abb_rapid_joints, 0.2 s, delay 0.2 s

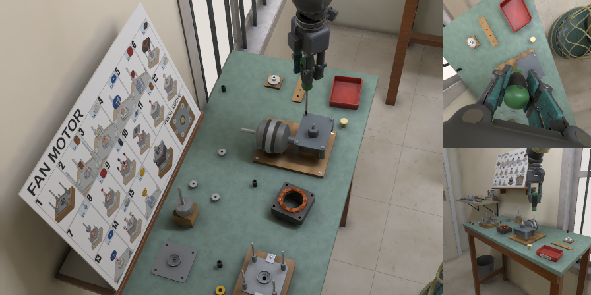R joints 108 46 71 113 -81 -79 17, 680 -164 242, 1 0 -100, -73 69 -1, 31. Torso joints 718. Camera 446 786 1278, 27 -53 -80, -93 -34 -9
MoveAbsJ [108.2,46.2,70.5,113.2,-81.2,-79.4,17.4], vmax, fine, tool0;
g_MoveTo 30.6;
Set_torso [718.1];

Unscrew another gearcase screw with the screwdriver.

MoveAbsJ [106.1,46.6,72.7,112.7,-81.8,-80.7,-31.3], vmax, fine, tool0;
g_MoveTo 19.7;
Set_torso [718.9];
